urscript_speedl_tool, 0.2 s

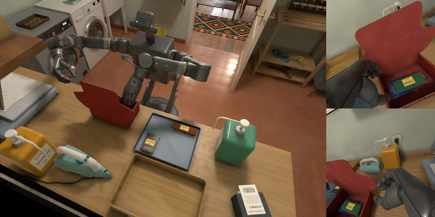R -487 674 757, 73 60 -33, -41 -1 -91, 20, tips 15 29 124, 21 64 126, 4 64 125, -12 65 122, -28 67 109. L -170 719 664, -25 96 9, 34 0 94, 57, tips 14 -11 124, 21 -83 126, 4 -82 125, -12 -83 122, -28 -85 109. Base. Camera 897, 2 77 63, 100 -3 0

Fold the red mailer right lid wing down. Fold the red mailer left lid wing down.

speedl(in_tool([0.004, 0.017, 0.007, 0.00, 0.00, 0.00]), a=5) # right
rq_move(203) # right
set_thumb([0.000, 0.000, 0.000]) # right
set_index([0.000, 0.000, 0.000]) # right
set_middle([0.000, 0.000, 0.000]) # right
set_ring([0.000, 0.000, 0.000]) # right
set_little([0.000, 0.000, 0.000]) # right
speedl(in_tool([-0.025, -0.008, -0.022, 0.00, 0.17, -0.03]), a=5) # left
rq_move(110) # left
set_thumb([0.002, -0.015, 0.000]) # left
set_index([0.000, 0.013, 0.000]) # left
set_middle([0.000, 0.013, 0.000]) # left
set_ring([0.000, 0.015, 0.000]) # left
set_little([-0.002, 0.009, 0.000]) # left
set_base([0.000, 0.000, 0.00])
